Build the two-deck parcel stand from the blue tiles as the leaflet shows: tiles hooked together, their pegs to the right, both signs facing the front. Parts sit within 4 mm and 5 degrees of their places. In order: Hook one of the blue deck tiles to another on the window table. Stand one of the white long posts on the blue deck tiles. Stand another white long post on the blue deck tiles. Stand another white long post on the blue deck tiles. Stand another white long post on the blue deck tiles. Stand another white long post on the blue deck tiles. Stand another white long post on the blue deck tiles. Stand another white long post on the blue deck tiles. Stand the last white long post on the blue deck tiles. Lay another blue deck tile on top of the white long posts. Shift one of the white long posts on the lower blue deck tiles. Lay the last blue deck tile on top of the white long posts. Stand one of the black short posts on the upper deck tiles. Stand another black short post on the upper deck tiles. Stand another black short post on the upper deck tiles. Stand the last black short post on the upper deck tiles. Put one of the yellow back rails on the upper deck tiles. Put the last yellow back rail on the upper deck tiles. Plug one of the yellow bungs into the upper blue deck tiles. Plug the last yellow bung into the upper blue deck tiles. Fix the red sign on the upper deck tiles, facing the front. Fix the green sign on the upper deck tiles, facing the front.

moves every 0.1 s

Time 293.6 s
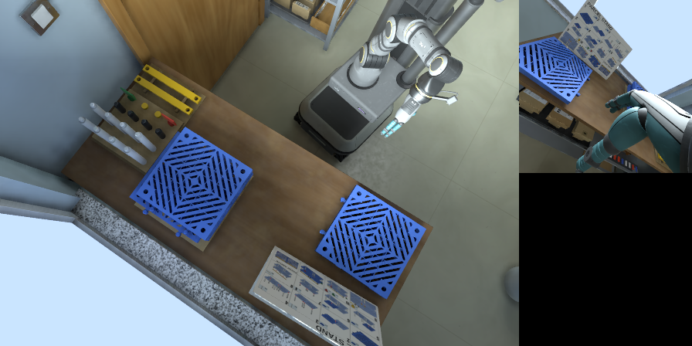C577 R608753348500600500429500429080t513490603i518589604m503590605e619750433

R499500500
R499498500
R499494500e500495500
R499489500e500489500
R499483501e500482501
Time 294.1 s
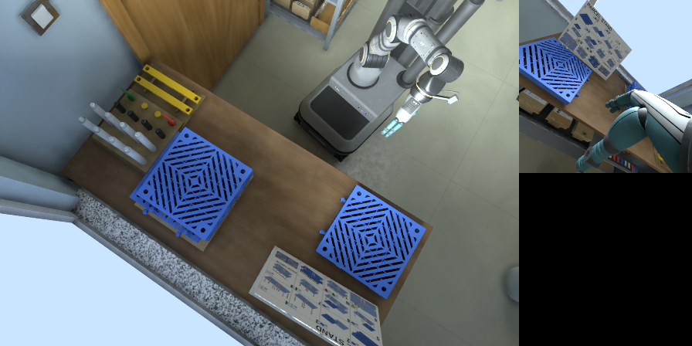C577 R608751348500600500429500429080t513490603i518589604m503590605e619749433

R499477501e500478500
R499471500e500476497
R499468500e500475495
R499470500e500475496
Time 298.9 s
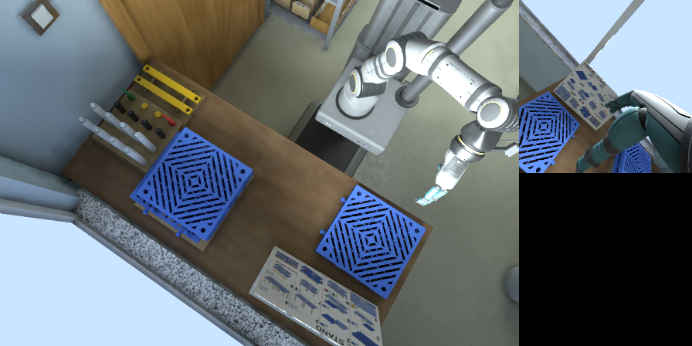C577 R602696289500600500446500416080t513490603i518589604m503590605e594694374

R470512507499508498500t500510501i500490501m500489500
R452519511499514497500t500511501i500488501m500488500
R442523514499516496500t500513500i500488500m500488500
R437526515499518496500t500512500i500489500m500488500
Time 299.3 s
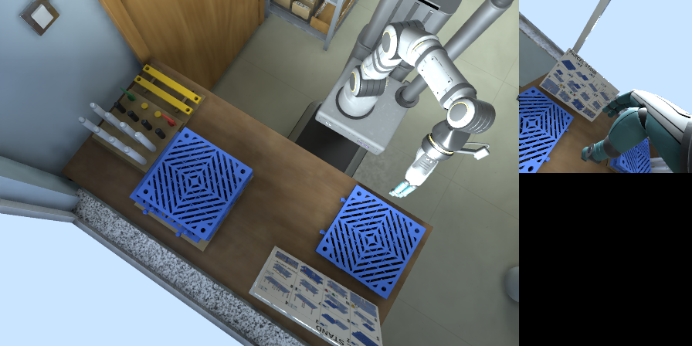C577 R587703292503600499434501425059t513503605i518574606m503576605e592692382

R435527516499519496500t500511500i500489500m500488500
R435526516499519496500t500513500i500489500m500488500
R435526515499519496500t500512500i500489500m500488500
R436527515499519496500t500502500i500498500m500499500
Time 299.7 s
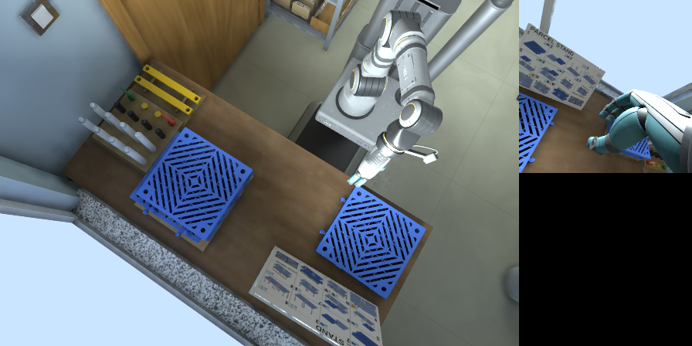C577 R565712297508600496419504442031t513517605i518561606m503561605e590692389

R436527515499519496500t501514497i500490498m500495499
R436527516499520496500t500502500i500497500m500497500
R436527517498520496500t500503500
R436528517498521496500t501509498i500493499m500496499
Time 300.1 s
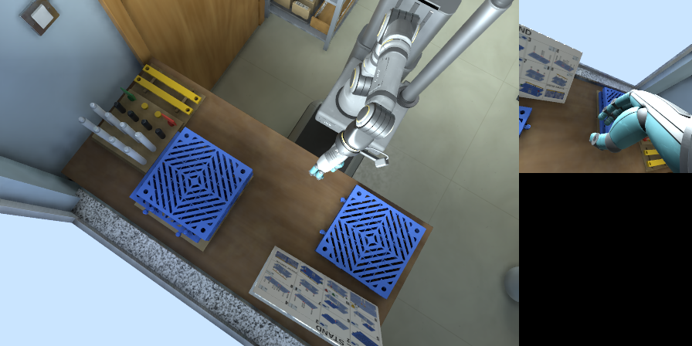C577 R543722302512599492408508462024t513521604i518558605m504558605e589692389

R437528518497522497500t500499500i500501500m500499500
R437528518497522497500i500501500
R437528518496522497500
R437527519496522497500
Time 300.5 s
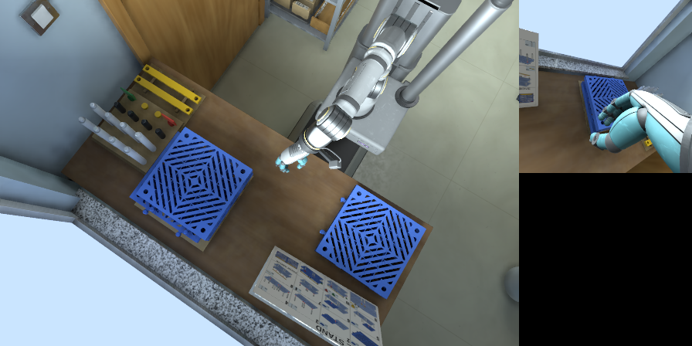C577 R521731308514598485402512487023t513521604i518557605m503558605e587692385

R438528520496522497500
R439528522497521498500
R440529524497520498500
R441529526496519499500
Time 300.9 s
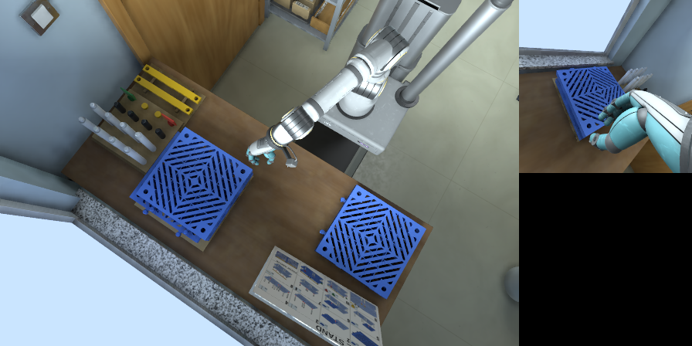C577 R502740314513597479402515509024t513521604i518557605m503558605e581694376

R442530528496519499500
R443530528496517499500
R443530529497516499500
R444530529497514500500
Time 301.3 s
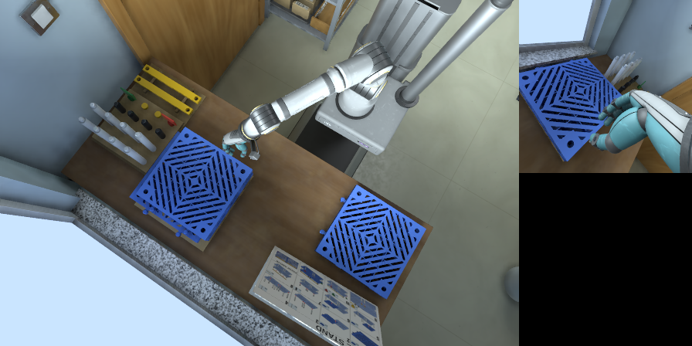C577 R480751324509595471407518531024t513521604i518557605m503558605e572698369

R444531530497512500500
R445531530498509500500
R444531530499507500500
R445531530499505501500
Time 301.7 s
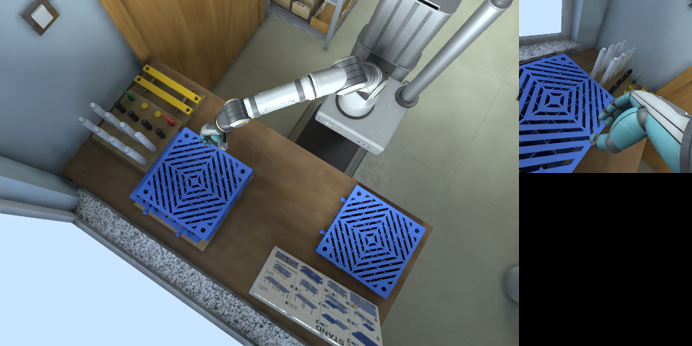C577 R460762335506595469411520541024t513521604i518557605m503558605e559706364

R445530530499504501500
R445530531499504501500
R446529530499504501500
R453526526499504501500
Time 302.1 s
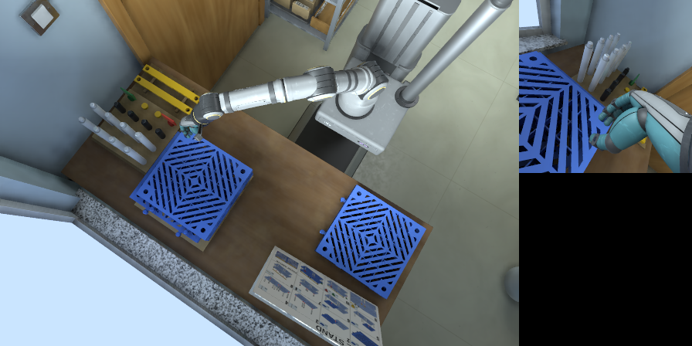C577 R441773345504594467413520545024t513521604i518557605m503558605e543719365

R462521520499503501500
R469518516499502500500
R475520513499502500500
R483525510
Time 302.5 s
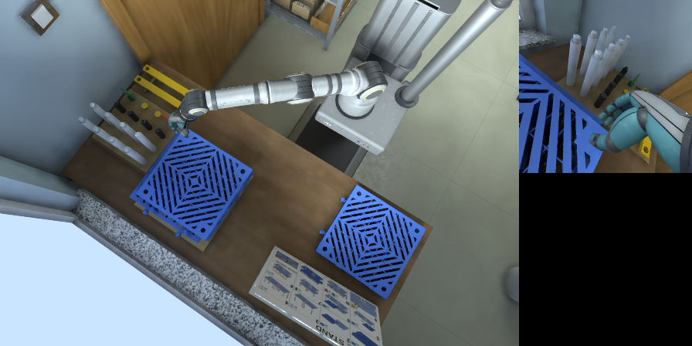C577 R431780351504594467414520547024t513521604i518557605m503558605e530739372

R491524505
R496514502
hold
hold
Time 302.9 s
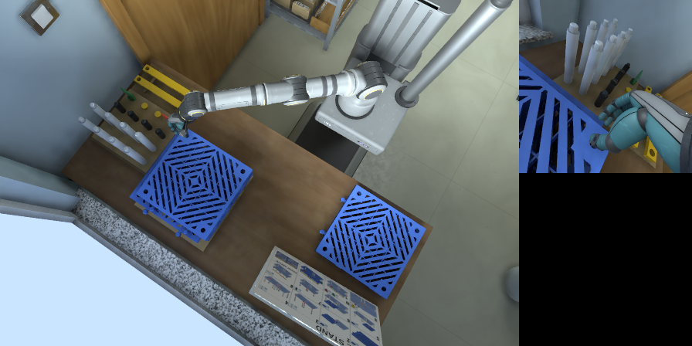C577 R429785352503594466414520548024t513521604i518557605m503558605e528747374

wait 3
R500506502e504490495
R501513504500501500500e505482492
R501517505
R500515503
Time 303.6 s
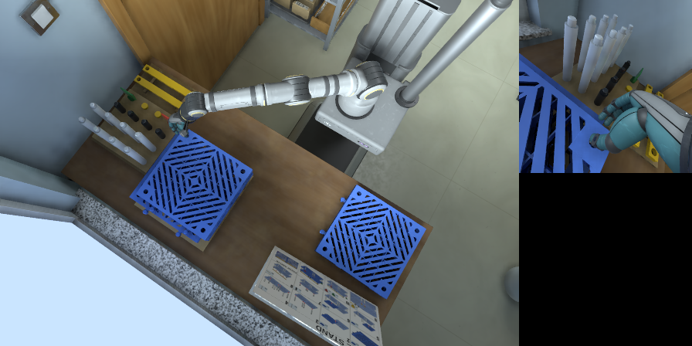C577 R429788353503594466415520548024t513521604i518557605m503558605e529743372

R500510501
hold
R500501500
hold
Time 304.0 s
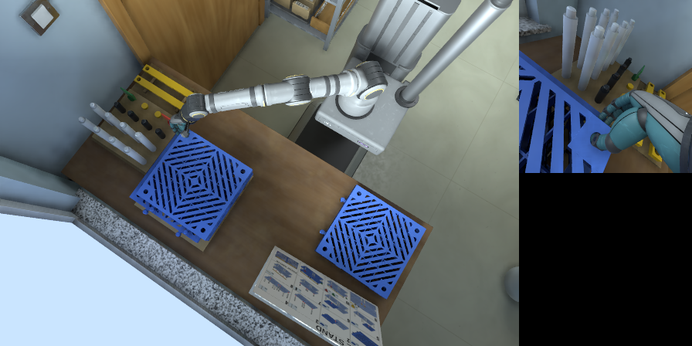C577 R429791353503594466415520548024t513521604i518557605m503558605e529742372

hold
R501499499t500502500i500497500m500497500
R502499499t500504500i500495500m500495500
Rm500495500
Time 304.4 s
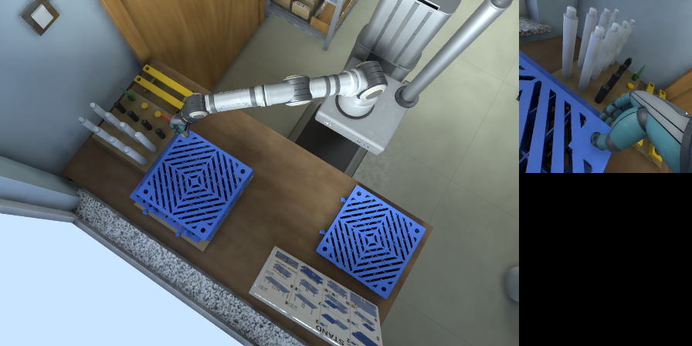C577 R429791353503594466415520548020t513522604i518555605m504555605e529742372

Rt500504500i500495500m500495500
R500498499i500497500
Rt500499500i500499500m500499500
R501497499t501512497i499492497m500496498
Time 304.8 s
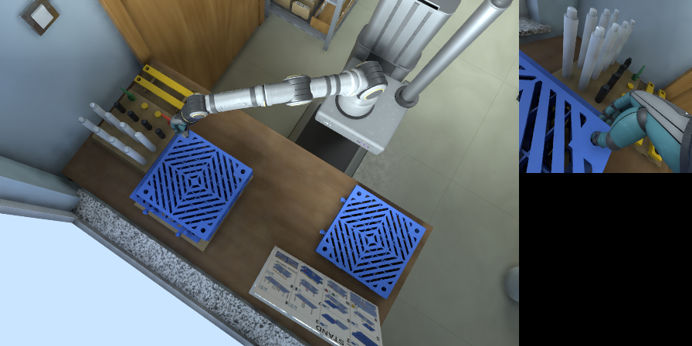C577 R429791353503594466415520548015t513524604i518552606m503552606e529741371

R502497500500501500500t503524490i499484493m500492496
R507497501500505500500t503528488i499482492m500490495
R515498503500510500500t503525489i500484493m500491496
R527499504500518500500t503524490i500484493m501491496
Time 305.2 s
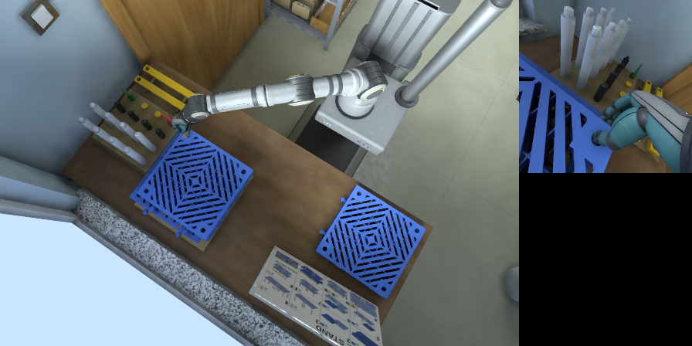C577 R431790353501594466417520552011t512527604i517550605m503551605e532736369

R538498506500524500500t503523491i500485494
R548498506500529500500t503521492i498487495m501492497
R555498505500531500500t503518493i498489496
R560499502500532499500t504516495i498491497m500493498
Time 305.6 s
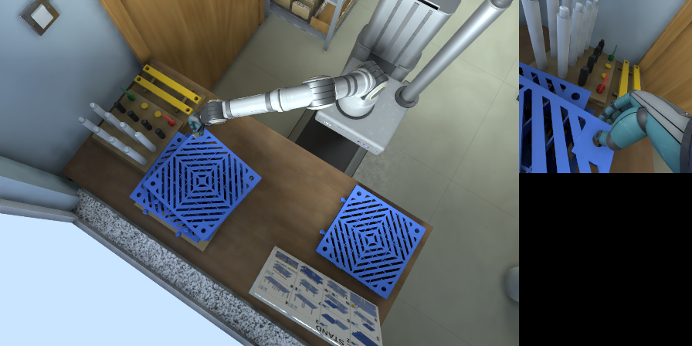C577 R443790355492594466433520572011t511526604i519549605m504552605e545721359

R563499499500532499500t505514495i499492497m500494497
R562499496501532499500t505513496i499493497
R560499492501532499500t506511497i499495498m500494498
R556499488501532499500t507512497i499494498m500493497
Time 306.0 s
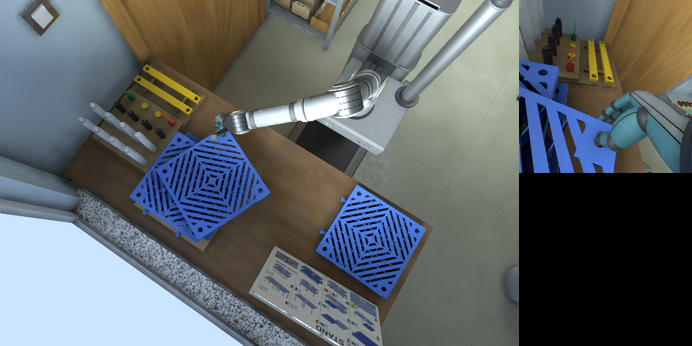C577 R467790355479594472469520593012t509526604i518549605m504553605e560714350

R552499485500532499500t508515495i499492497m500491497
R548499481500533499500t508517494
R544500478500533499500
R539500476501531499500t509517494
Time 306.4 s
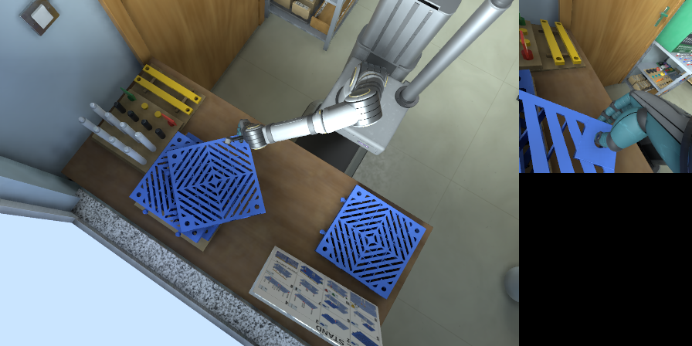C577 R484790349470594482505521598012t509526604i517549605m504553606e571714344

R534499476501529499500
R526499478500524499500
R518499483500518499500
R509500490500511499500t509516494
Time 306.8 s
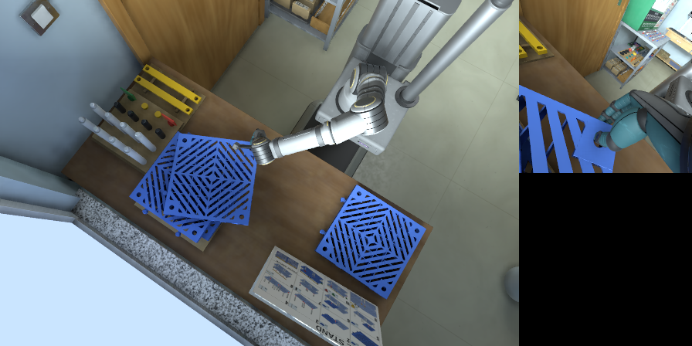C577 R494790343467594492534520592012t510526604i517549605m504553606e575717340

R504501495
hold
hold
hold
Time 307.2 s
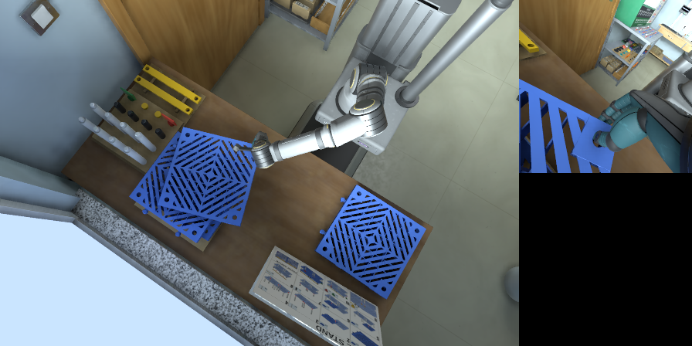C577 R495790341467594493538520591012t511526604i517549605m504552606e575718339

R501499505
R502500509
hold
hold
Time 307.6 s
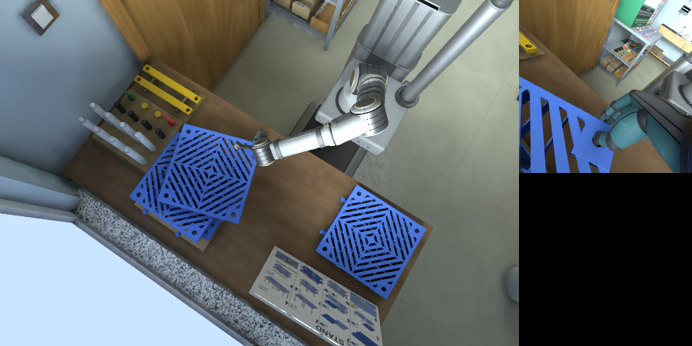C577 R495791343467594493538520591012t512525604i517549605m504552606e575717340

R500499501t508517494m499492496
hold
hold
hold
R500500501t506513496i500494498m500495498
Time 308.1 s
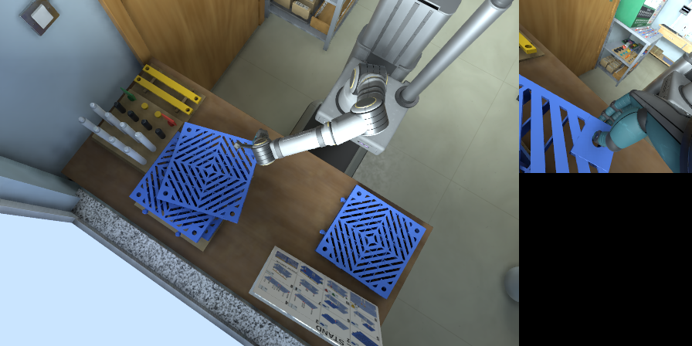C577 R495790344467594493538520591012t512525604i517549605m503551605e575716340

R500500502t502505499i500498499m500498499
R500500503t500499500i500501500m500501500
R501498503t500499500i500501500m500501500
R502488504t500498500i500502500m500502500
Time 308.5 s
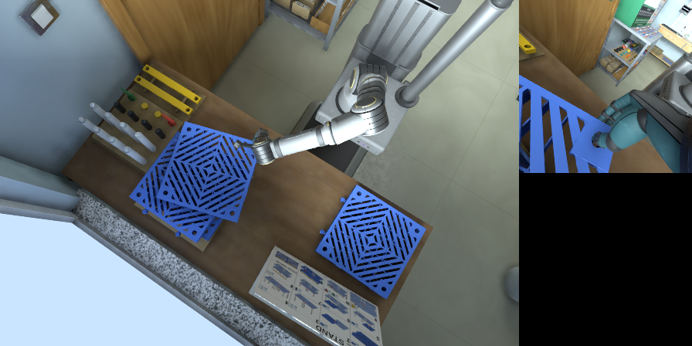C577 R495791344467594493538520590015t512523604i518550605m503553605e575716340

R501478506499500501500t501498500i500503500m500503500
R496477510493498502500t501495500i500507500m500507500
R488485515486496503500t501490500i500513501m500512500
R478498521476493504500t500489500i500514501m500512500
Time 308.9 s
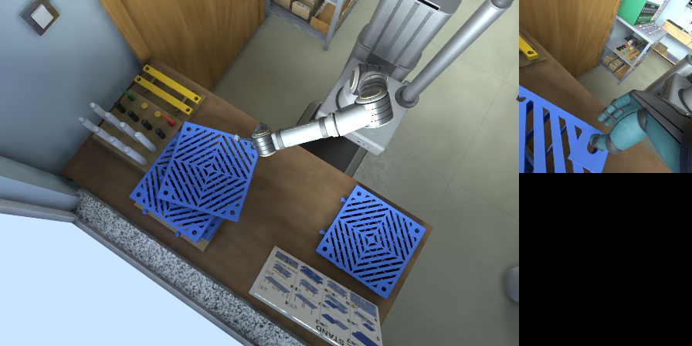C577 R494784347465593486536527590027t512519604i518557605m503559605e577711345

R470507525467490505500t500492500
R465512527461489506500i500506500
R464513527458488507500
R463513528458488506500
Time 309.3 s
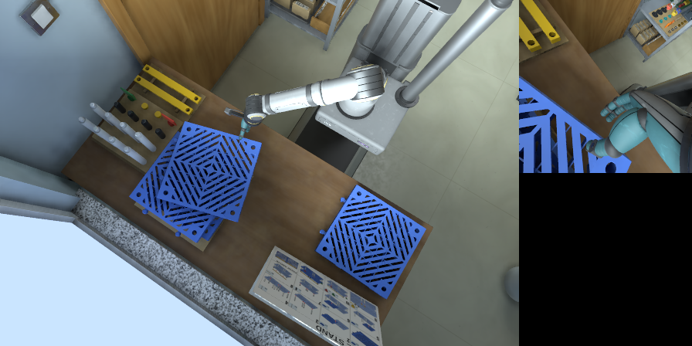C577 R484787354465576446523563574044t512511604i518568606m503568605e568703360

R463513527458488506500
R463513523459489507500
R467513515459491508500
R475512501462494509500
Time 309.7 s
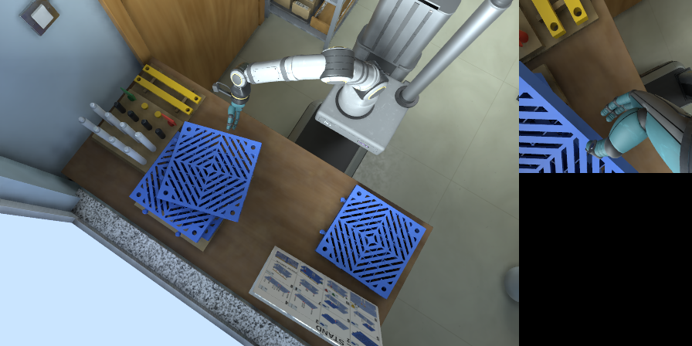C577 R471791360471539413511592538044t512511604i518568605m503568605e550708374

R483510487465497510500
R487507474473499508500
R488504466481500506500
R489502464489500503500
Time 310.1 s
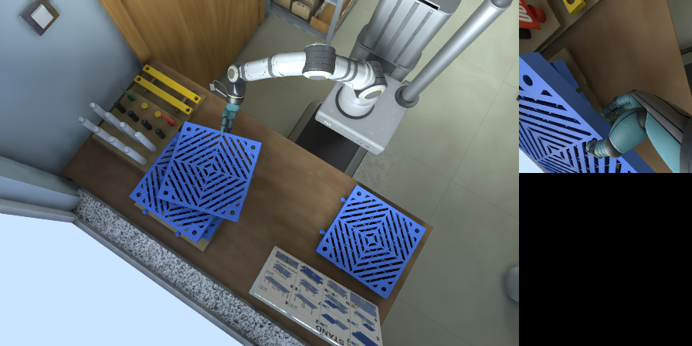C577 R466792354472505404501600505044t512511604i518568605m503568605e541715380

R491502467493500502500e494509491
R494501478e497506492
hold
hold
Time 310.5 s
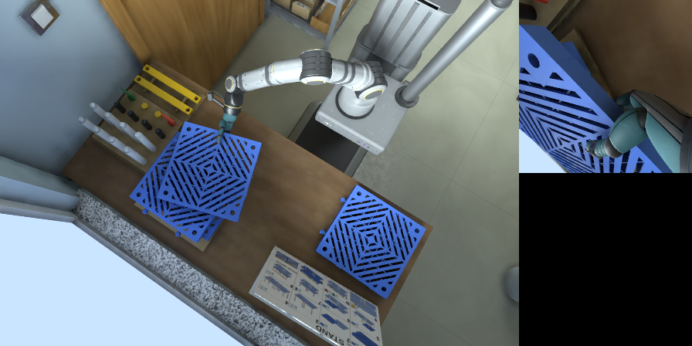C577 R464793345472499404500600499044t512511604i518568605m503568605e540718377

hold
R500499501
R501499503
hold
R501500502
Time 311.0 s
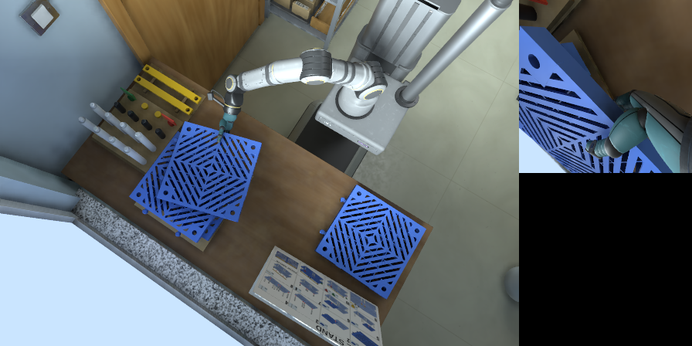C577 R464792346472499404500600499044t512511604i518568605m503568605e540718378

hold
hold
Rt501507501i500494500m501494500
Rt502519500i501490501m500489501
Rt503526497i501481496m501482494
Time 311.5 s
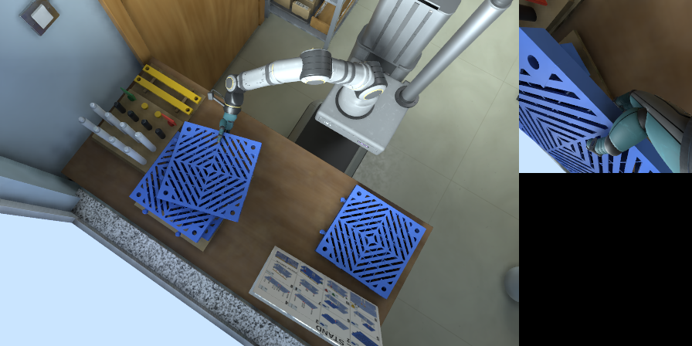C577 R464792346472499404500600499034t513517605i518564606m503563606e540718378

Rt504527494i500481495m500482493
Rt504529490i499482494m501482492
Rt504532488i499482494m500483492
hold
R500499500500500500500
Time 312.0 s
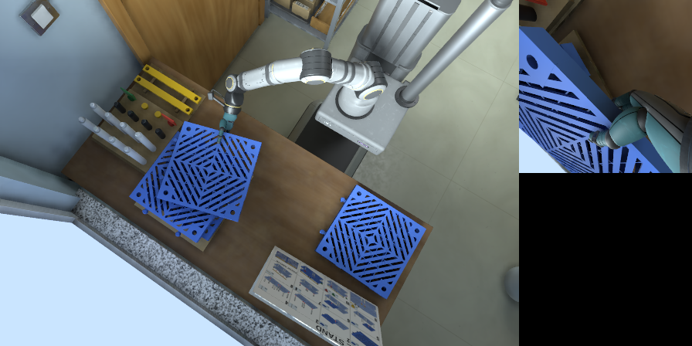C577 R464792346472498404499600498022t514523606i520557605m502557604e540718378

hold
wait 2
R500494500497500501500
R502488502494501502500
R509484508492503502500
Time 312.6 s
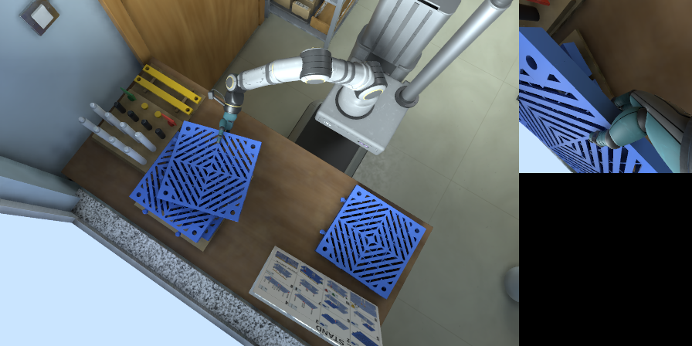C577 R464791346471495404498600495022t514522606i520557605m502557604e540717379

R518485515493505502500
R532489526495510501500
R542492535497514501500
R550494540499516500500
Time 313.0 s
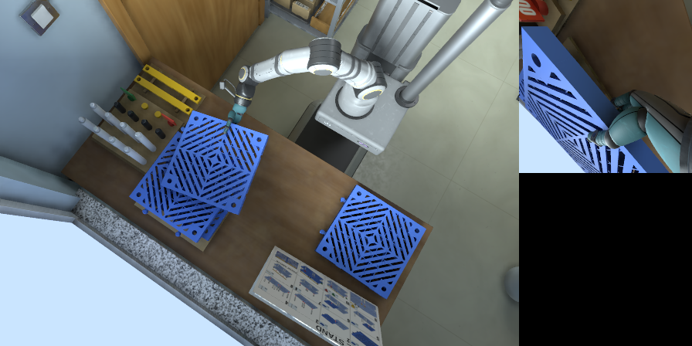C577 R472787354462488408496599489021t517522606i520557605m502555603e547709382

R550495540499516500500
R543496533499514500500
R533497526499511501500
R520498515
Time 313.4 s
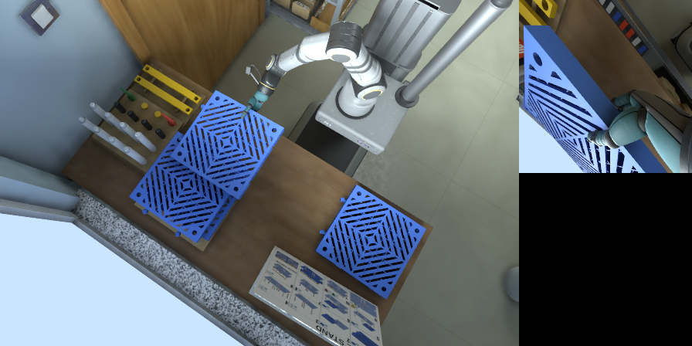C577 R487785367446488417494599490021t517522606i520557605m502555603e558701386

hold
hold
hold
hold
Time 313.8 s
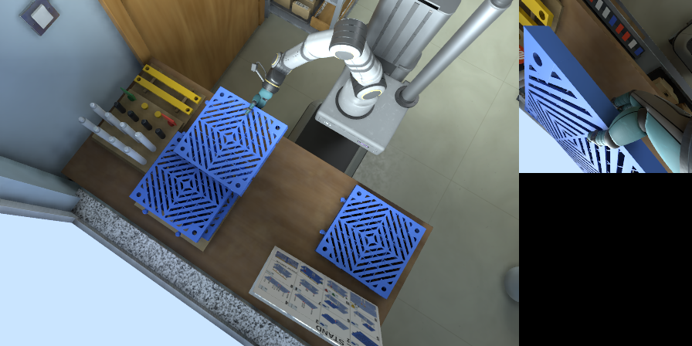C577 R489785369444488418493599490021t517522606i520557605m502555603e559700387

hold
R499499499
R499498499
hold
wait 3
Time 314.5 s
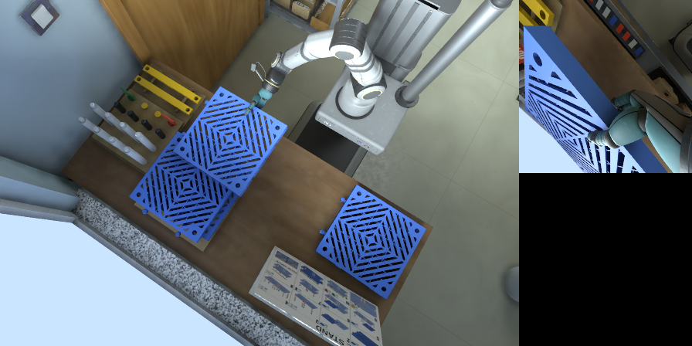C577 R489785369444488418493599490021t517522606i520557605m502555603e559700387

B497505500
B492514500
B485524500
B479534500
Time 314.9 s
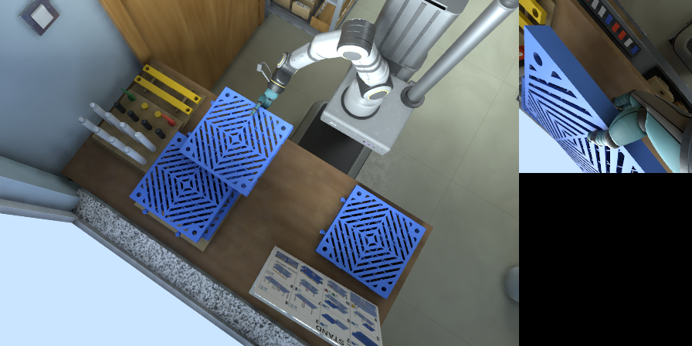C577 R497785369444489418494599490021t517522606i520557605m502555603e565700387

B473543500
B469550500
B466555500
B464558499
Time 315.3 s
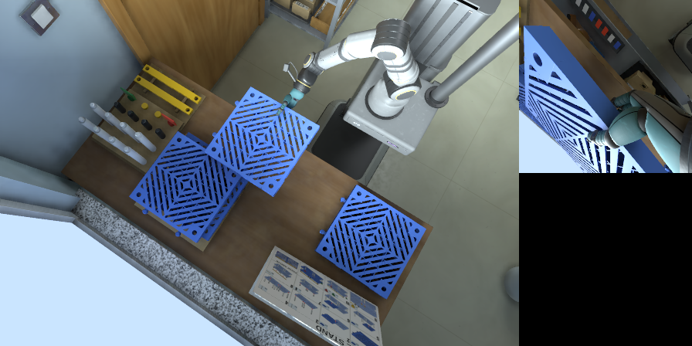C577 R521785368444488418494599490021t517522606i520557605m502555603e588700387

R500499500499500501500 B462560499
R500499500 B462560500
B464558500
B467553500
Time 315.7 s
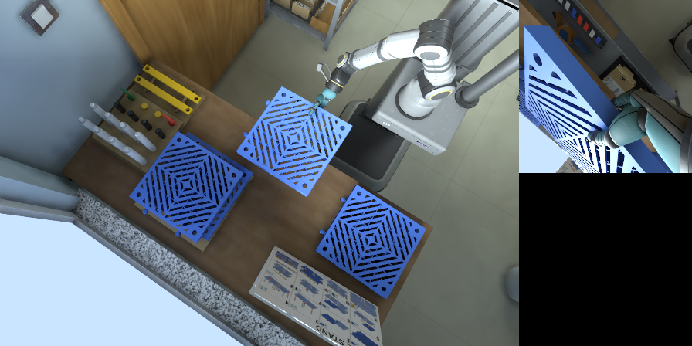C577 R549785368444488418493599490021t517522606i520557605m502555603e616700387

B471547499
B475540500
B480532500
B486522500
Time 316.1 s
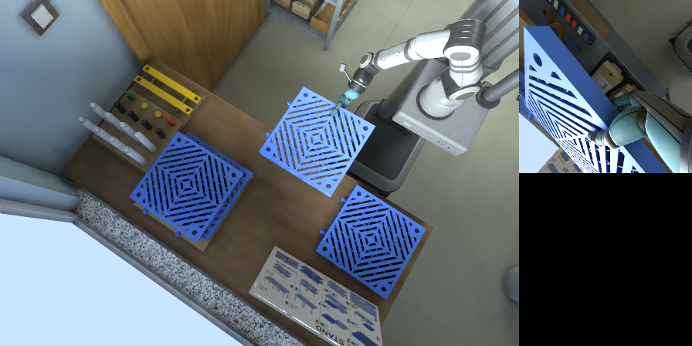C577 R568785368444488418493599490021t517522606i520557605m502555603e636700387

B493511500
hold
hold
hold
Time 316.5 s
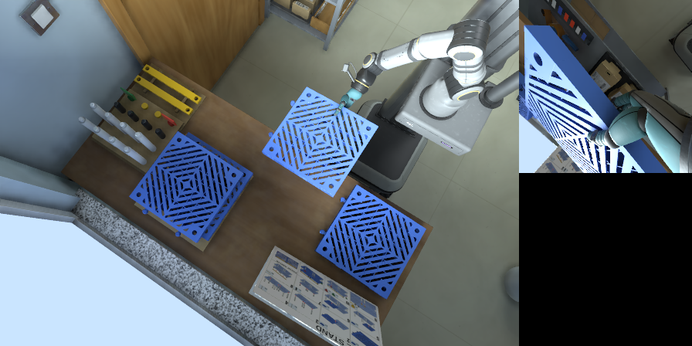C577 R569785368444488418493599490021t517522606i520557605m502555603e639700387

hold
R498500488
R496502475500500501500
R493503458501500502500
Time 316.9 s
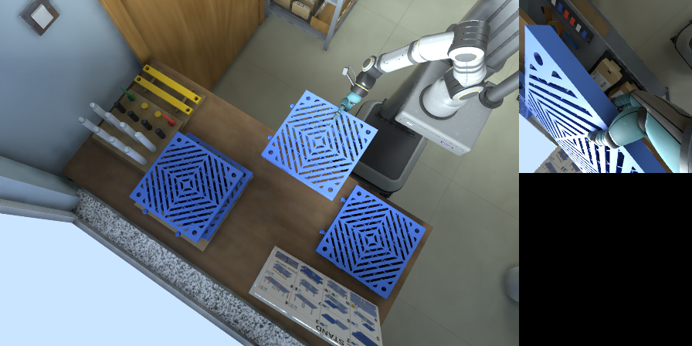C577 R568785363444488418493599491021t517522606i520557605m502555603e639700386

R492504448
R491504440501500502500
R490505437501500502500
R490505436502500502500
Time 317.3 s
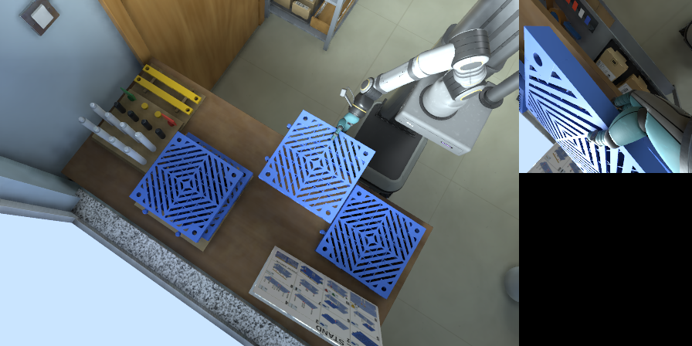C577 R565787343445489417491599493021t517522606i520557605m502555603e639701380

R489506438502500502500
R484510444503500501500
R478515454503500501500
R475517469503500500500
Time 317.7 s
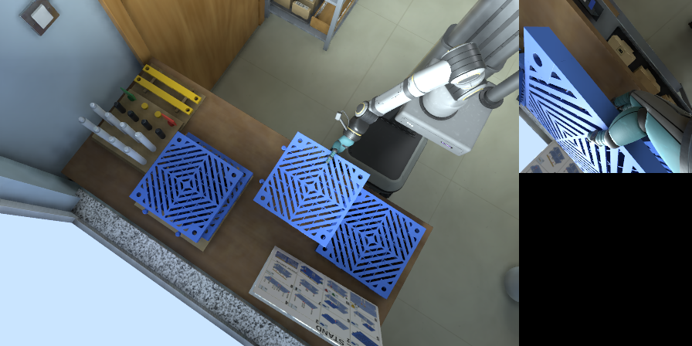C577 R559791325445492417490599497021t517522606i520557605m502555603e636704372

R476517483502500499500
R484511493
hold
hold
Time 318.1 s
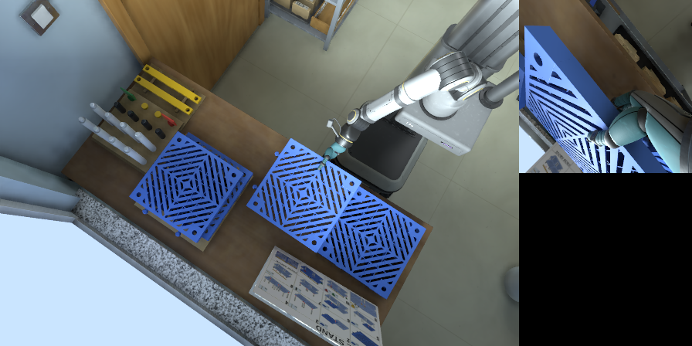C577 R554795322445494417491600499021t517522606i520557605m502555603e631709369

hold
hold
hold
R500502501502501501500
R501505502504501501500
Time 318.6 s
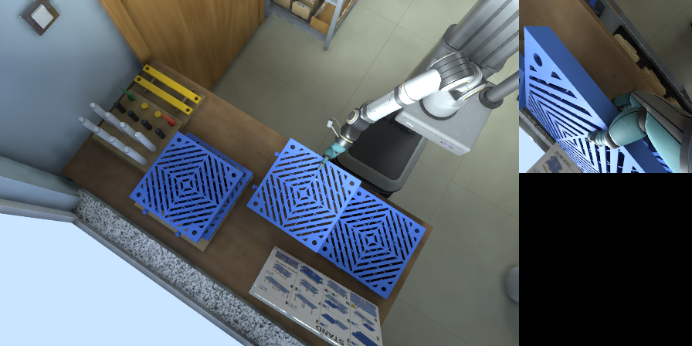C577 R554795322445495417491600499021t517522606i520557605m502555603e631709369

R501509503504501501500
R501512503503500501500
R500515502
R500515500501500500500
